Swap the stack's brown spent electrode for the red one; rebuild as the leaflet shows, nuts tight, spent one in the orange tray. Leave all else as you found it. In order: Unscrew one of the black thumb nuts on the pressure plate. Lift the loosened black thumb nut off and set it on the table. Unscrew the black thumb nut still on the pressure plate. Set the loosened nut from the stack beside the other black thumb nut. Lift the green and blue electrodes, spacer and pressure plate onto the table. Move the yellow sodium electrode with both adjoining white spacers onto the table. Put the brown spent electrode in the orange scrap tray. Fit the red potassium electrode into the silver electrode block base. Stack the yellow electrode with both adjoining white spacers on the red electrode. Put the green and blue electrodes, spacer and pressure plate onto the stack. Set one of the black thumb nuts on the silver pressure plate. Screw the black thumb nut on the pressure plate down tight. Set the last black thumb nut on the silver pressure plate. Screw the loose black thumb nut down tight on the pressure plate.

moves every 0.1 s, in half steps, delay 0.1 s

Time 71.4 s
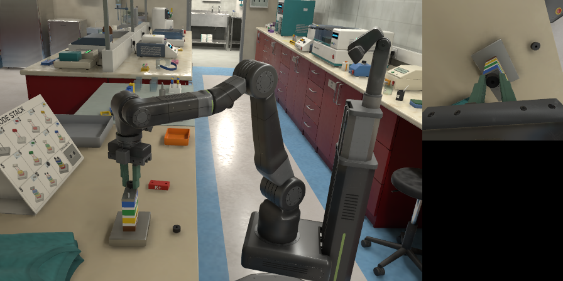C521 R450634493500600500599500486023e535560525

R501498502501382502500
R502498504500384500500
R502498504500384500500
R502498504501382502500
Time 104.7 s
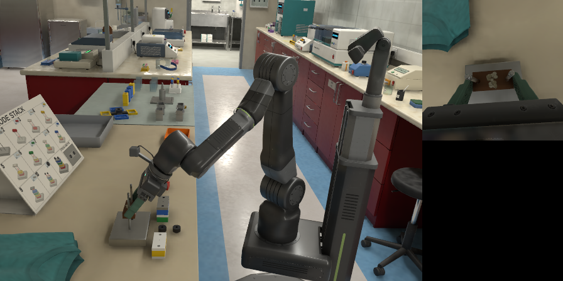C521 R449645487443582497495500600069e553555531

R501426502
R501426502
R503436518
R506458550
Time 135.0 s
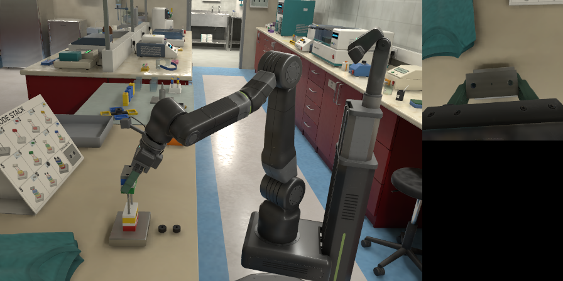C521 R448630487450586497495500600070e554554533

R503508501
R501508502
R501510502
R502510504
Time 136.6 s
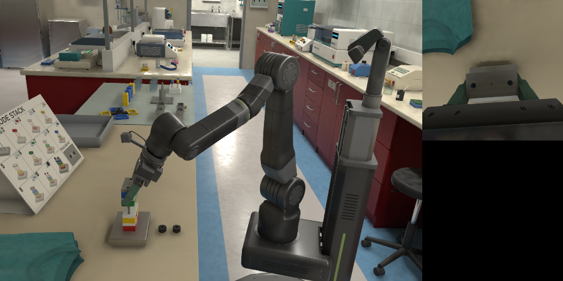C521 R448640487450586497495500600070e551555531

R501508502
R501508502
R501506502
hold
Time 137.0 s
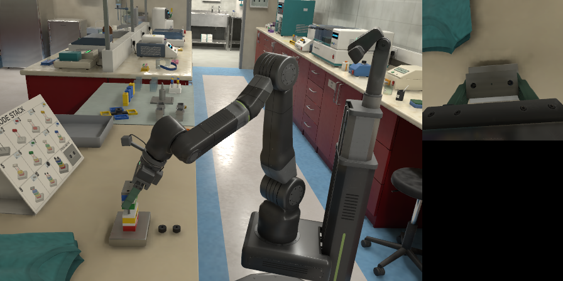C521 R448643487450586497495500600070e550555530

hold
R503508501
R503518501
R501518502
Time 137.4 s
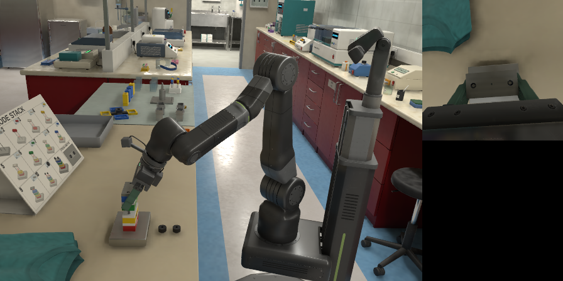C521 R448644487450586497495500600070e549556529

R501512502
hold
hold
hold
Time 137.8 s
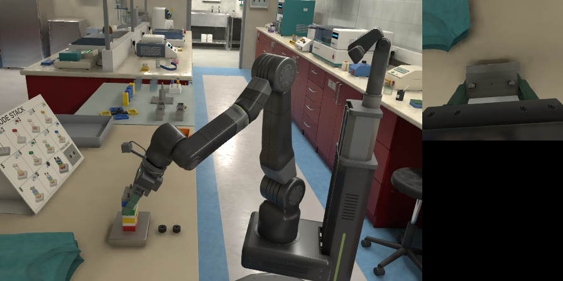C521 R448647487450586497495500600070e549556529

R501500502500500500514
hold
hold
hold
R514492503
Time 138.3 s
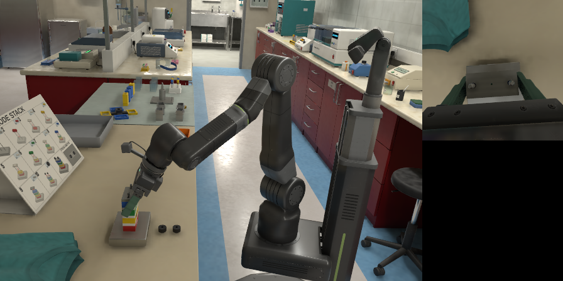C521 R448647487450586498495500600084e549556529

R536476504
R558474504500500494500
R569488504501500482500
R570520506502500462500
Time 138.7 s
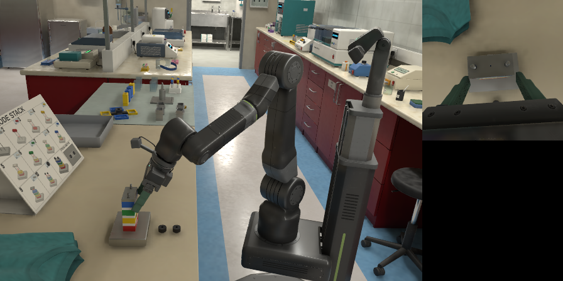C521 R458643487455589498495500600084e556554533

R568556506504500442500
R556570505504500438500
R544558501502500447500
R529534501501500465500
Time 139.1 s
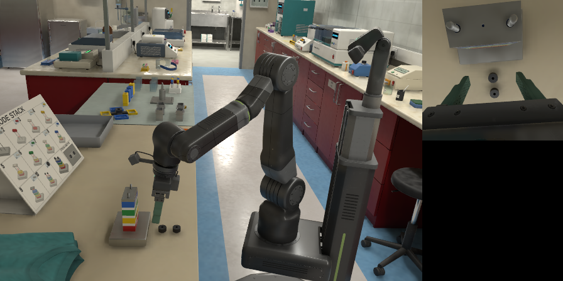C521 R471655488493600500495500600084e548556528

R513514501500500485500
hold
hold
hold
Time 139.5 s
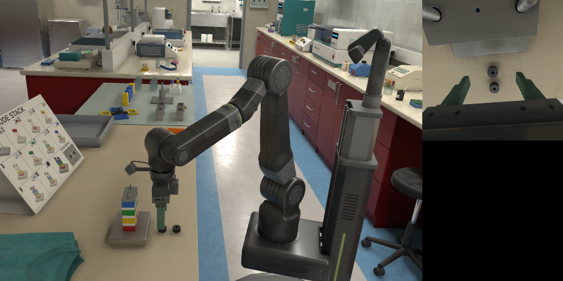C521 R472657488500600500495500600084e545557526

R501522502500500500460
R502544504500500500460
R502546504500500500460
R503536501
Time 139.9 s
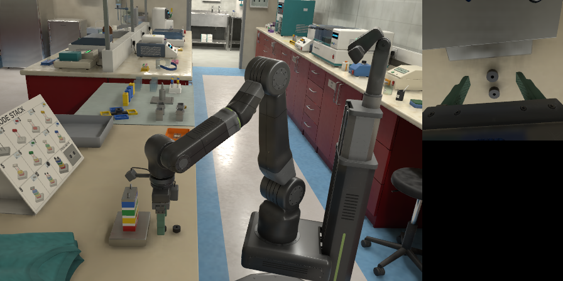C521 R472665488500600500495500600080e543558524

R503520501500500500460
R501506502500500500480
hold
hold
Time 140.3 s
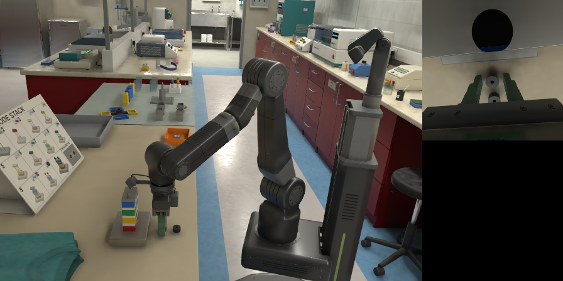C521 R472667488500600500495500600038e542559523

hold
hold
R501500502500500500480
hold
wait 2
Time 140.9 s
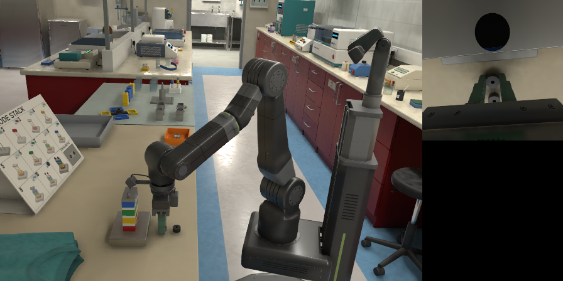C521 R472667488500600500495500600023e542559523

R503482501500500500494
R503450501
R506420510498494501500
R512406523498484501500
R501402532500470500500
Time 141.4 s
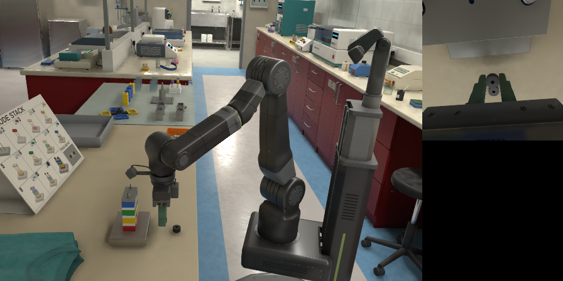C521 R473655490500600500492500600023e549556530

R475406532502456499500
R448414526502450499500
R427424513500452500500
R418438500500460500500
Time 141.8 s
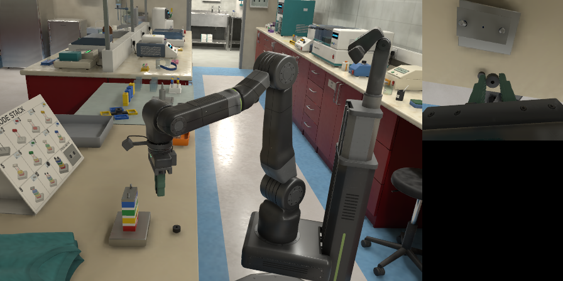C521 R466635495500600500460500592023e547556531

R416456490502470499500
R434480488502480499500
R464508491500490500500
R488516496
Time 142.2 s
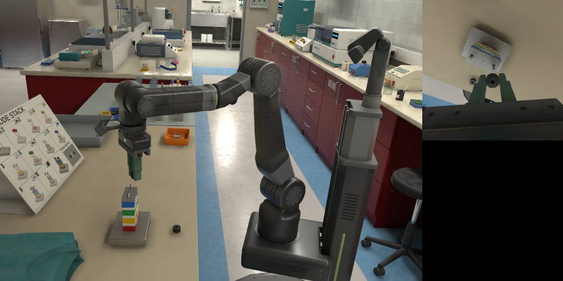C521 R450628493501600500443500582023e536560526

R498510501
hold
hold
hold
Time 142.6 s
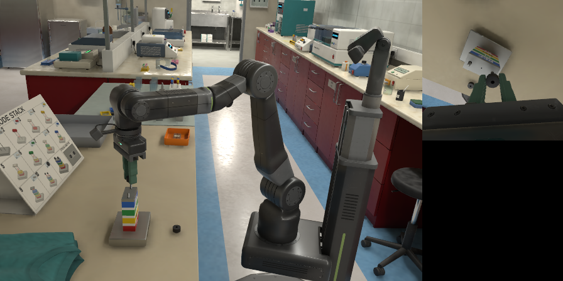C521 R449630493500600500442500582023e535560526

R503500501
R503502501
R503504501
R503506501
R501510502
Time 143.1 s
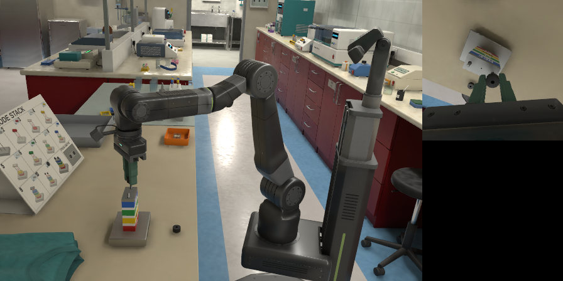C521 R450631493501600500443500582023e535560526

R501510502
R503510501
R503510501
R501506502
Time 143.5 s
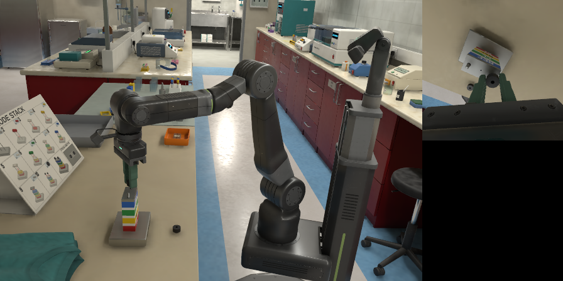C521 R450634493500600500443500582023e535560525

hold
hold
R501502502500546500500
R501502502500594500500
R501502502500612500500
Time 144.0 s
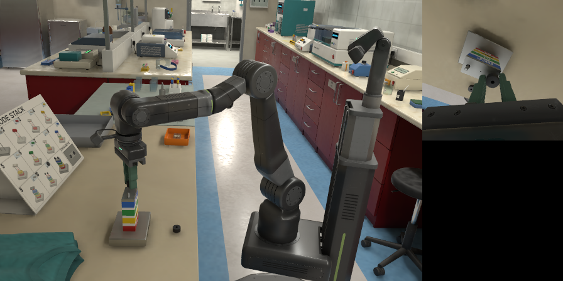C521 R450634493500600500463500593023e535560525

R501502502500614500500
R501502502500616500500
R501502502500616500500
R501502502500614500500
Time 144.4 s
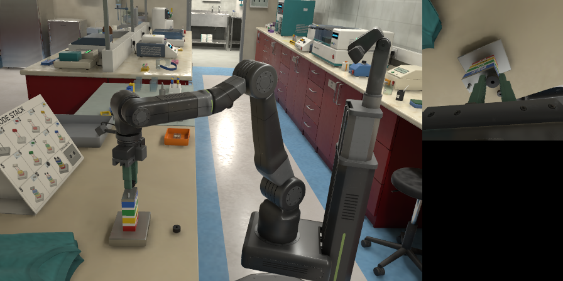C521 R450634493500600500546500589023e535560525

R501502502500614500500
R501502502500614500500
R501502502500614500500
R501502502500614500500
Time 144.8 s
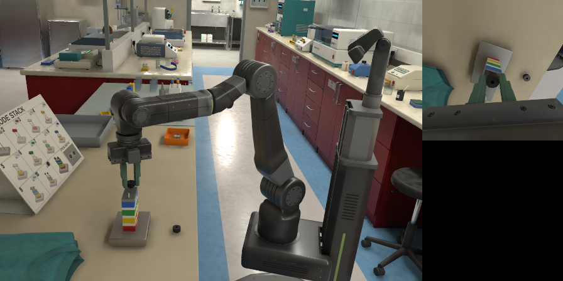C521 R450634493500600500597500524023e535560525

R501502502500616500500
R501502502500616500500
R501502502500606500500
R501502502500566500500
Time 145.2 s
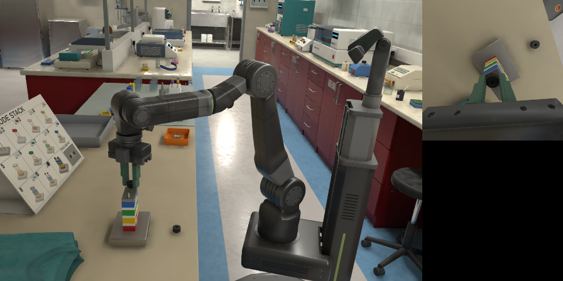C521 R450634493500600500582500443023e535560526

R501502502500526500500
hold
hold
R501498502
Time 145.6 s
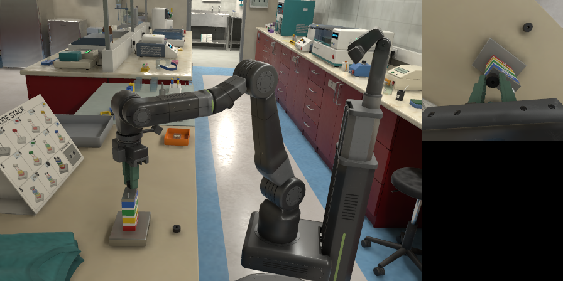C521 R450634493500600500569500428023e535560526

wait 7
R501498502500500500510
R501498502500500500509
hold
hold
hold
R503500501500468500500
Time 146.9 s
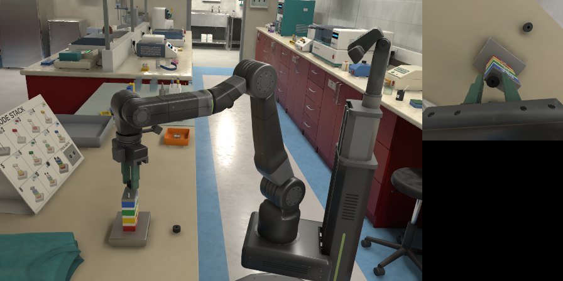C521 R449634493500600500569500428032e535560525

R503502501500420500500
R501502502500390500500
R501500502500382500500
R502498504500382500500
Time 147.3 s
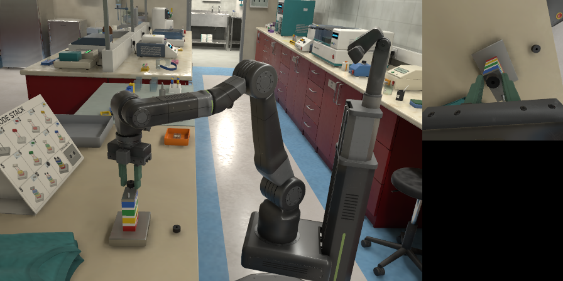C521 R449634493500600500600500492032e535560525

R503498503500382500500
R503498501500380500500
R503498501500380500500
R501498502500382500500
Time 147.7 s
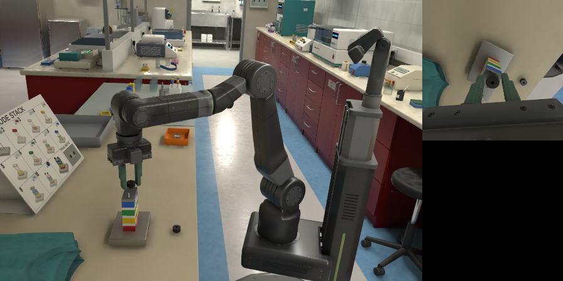C521 R450634493500600500568500573032e535560525

R501498502500382500500
R503498501500380500500
R503498501500380500500
R501498502500382500500
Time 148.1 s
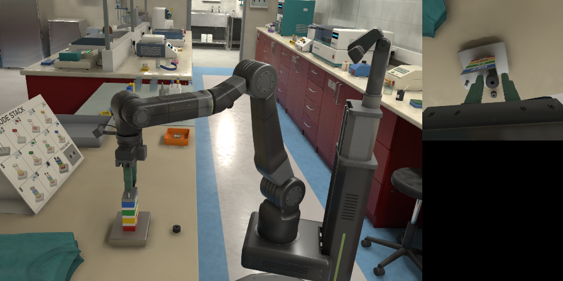C521 R450634493500600500486500599032e535560525

R501498502500382500500
R503498501500380500500
R503498501500380500500
R501498502500382500500
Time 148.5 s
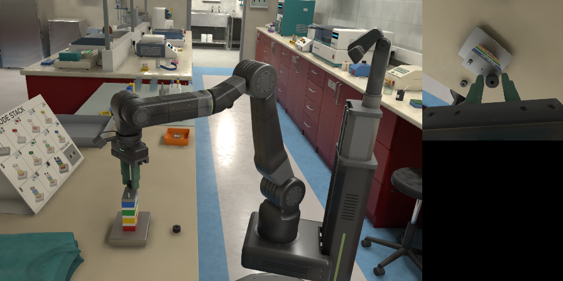C521 R450634493500600500414500550032e535560525

R501498502500382500500
R501498502500380500500
R503498501501380502500
R503498501499382503500
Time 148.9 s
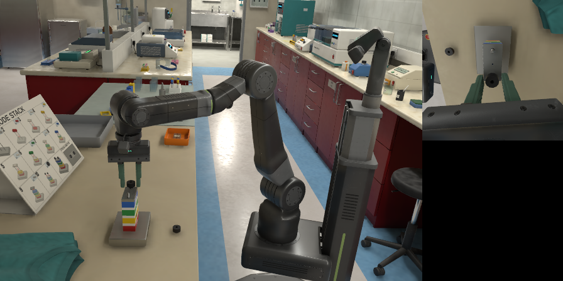C521 R449634493500600500407500464032e535560525

R503498503500382500500
R502498504500380500500
R501500502500380500500
R501498502500382500500
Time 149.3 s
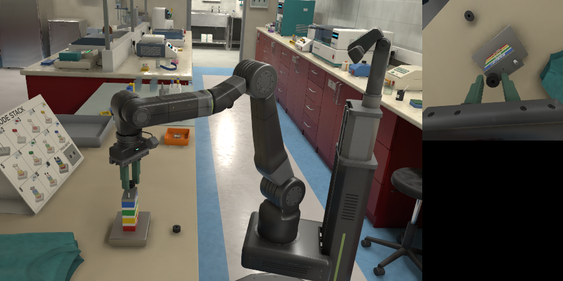C521 R449634493500600500470500405032e535560525

R503498501500382500500
R503498501500412500500
R503498501500460500500
hold
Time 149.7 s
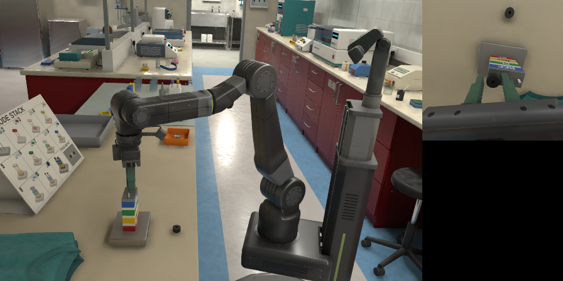C521 R450634493500600500531500405032e535560525

hold
R501498502498500501487
hold
hold
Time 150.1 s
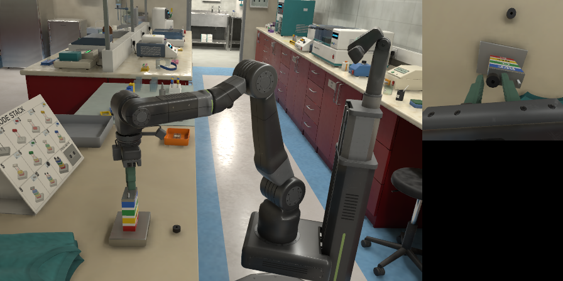C521 R449634493500600500532500405032e535560526

hold
hold
hold
R502500504500512500495
R502500504500556500500
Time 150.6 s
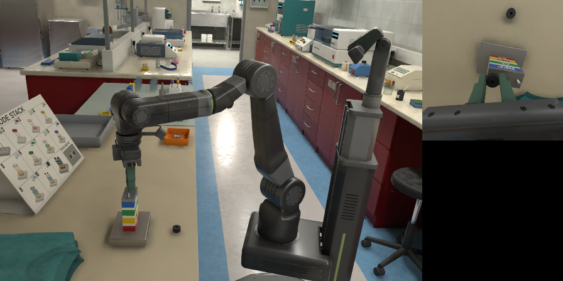C521 R449634493500600500531500405023e535560526

R502500504500598500500
R502500504500616500500
R502500504500620500500
R501500502500620500500
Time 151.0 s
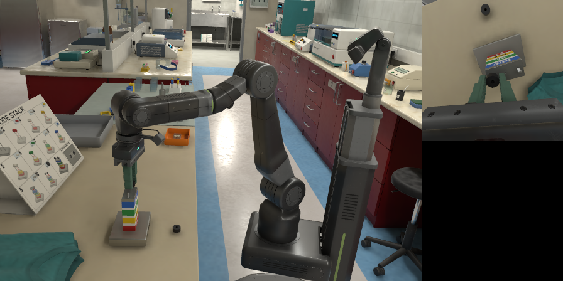C521 R449634493500600500461499408023e535560526

R501500502500620500500
R501500502500620500500
R501500502500620500500
R501500502500620500500
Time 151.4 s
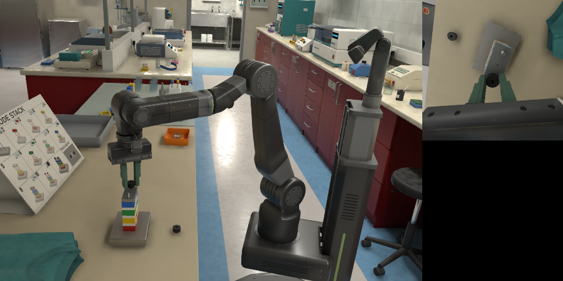C521 R450634493500600500404500473023e535560526

R501500502500620500500
R501500502500620500500
R501500502498618501500
R501500502498618501500
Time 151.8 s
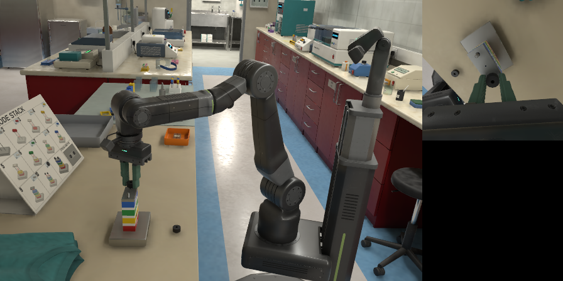C521 R450634493500600500419500559023e535560526

R501500502500620500500
R501500502500620500500
R501500502498620501500
R499500503498620501500
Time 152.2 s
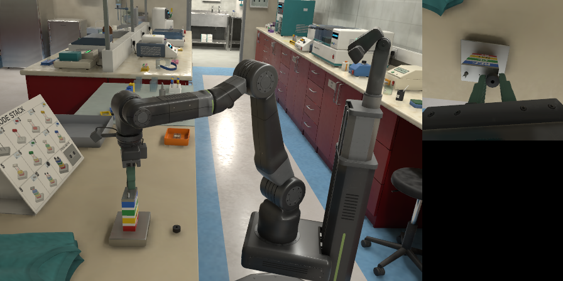C521 R450634493500600500496500600023e535560525

R499500503498618501500
R499500503500618500500
R499500503500620500500
R500500504498620501500
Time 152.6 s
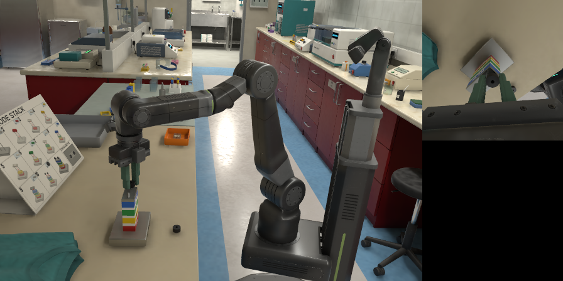C521 R450634493500600500575500566023e535560525

R500500504498620501500
R502500504500618500500
R502500504500618500500
R502500504500620500500
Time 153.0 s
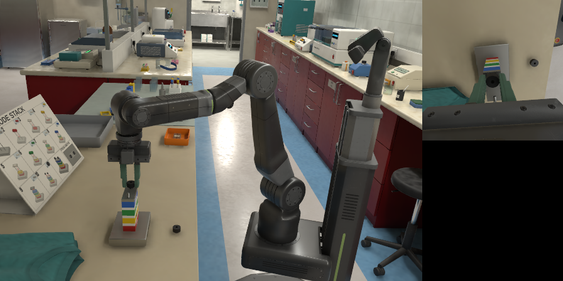C521 R450634493500600499598500482023e535560526

R502500504502608499500
R502500504502564499500
R502500504500522500500
hold
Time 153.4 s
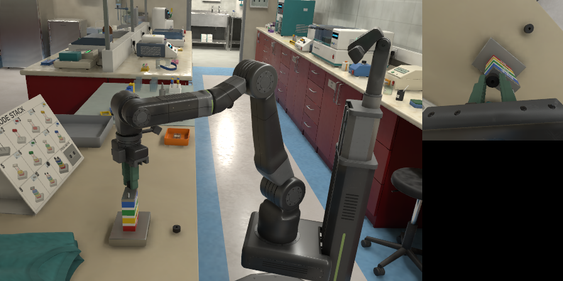C521 R450634493500600500569500428023e535560526

hold
R501498502500500500500
hold
hold
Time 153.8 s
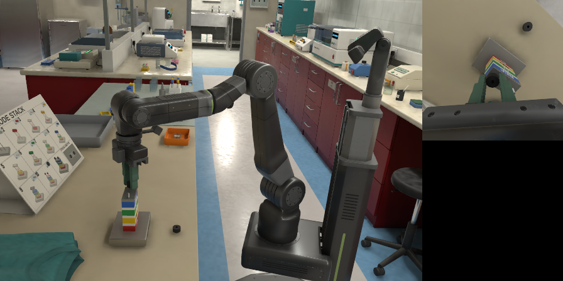C521 R450634493500600500568500427023e535560525

hold
R501498502500500500500
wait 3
R501498502500500500510
R501498502500500500509
hold
hold
R503500501500498500500
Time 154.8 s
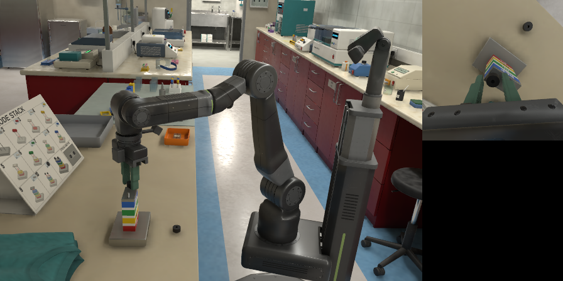C521 R449634493500600500568500427032e535560525

R503500501500462500500
R503500503500414500500
R502498504500388500500
R502498504500382500500
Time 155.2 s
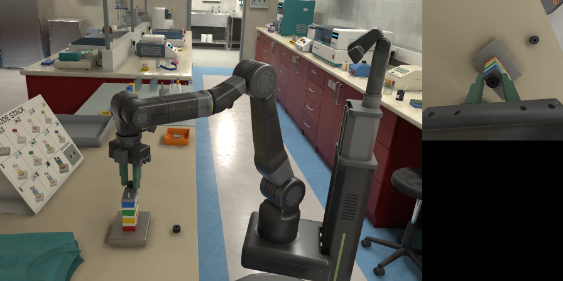C521 R449634493500600500596500472032e535560525

R503498501500382500500
R503498501500382500500
R501498502500380500500
R501498502500380500500
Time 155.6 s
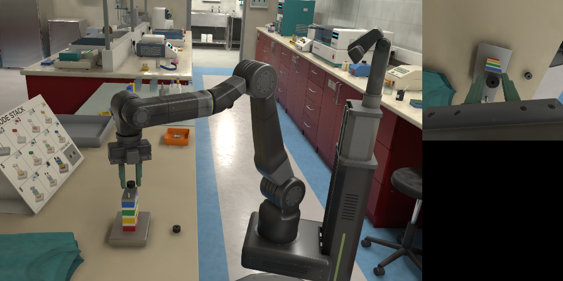C521 R449634493500600500582500557032e535560525

R503500501500380500500
R503500501500382500500
R501498502500382500500
R501498502500380500500
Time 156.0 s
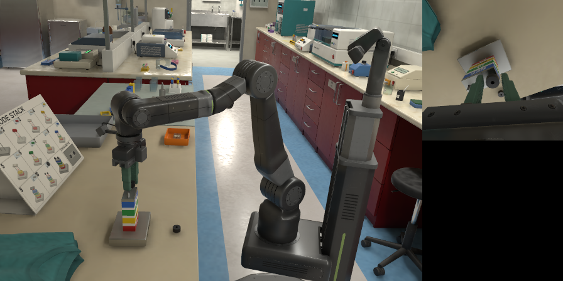C521 R449634493500600500506500600032e535560525

R503498501500380500500
R503498501500382500500
R503498503500382500500
R502498504500380500500
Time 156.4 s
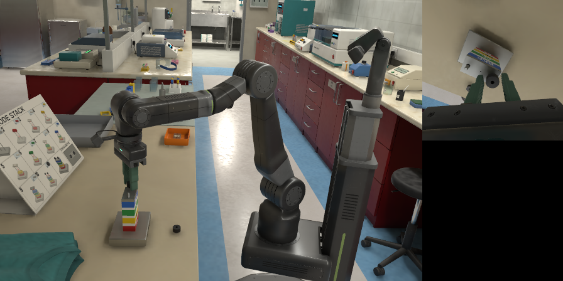C521 R450634493500600500426500567032e535560525

R501498502500380500500
R501500502500382500500
R503500501500382500500
R503498501500380500500
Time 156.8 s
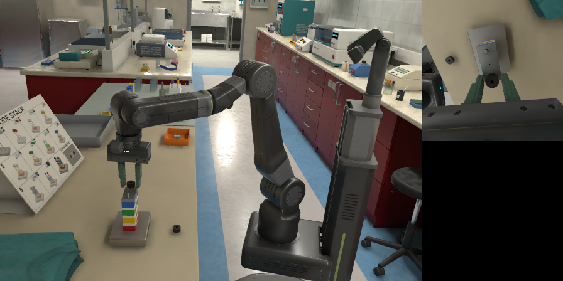C521 R449635493500600500401500484032e535560525

R503498501500380500500
R501498502498382501500
R501498502498382501500
R501498502501380502500
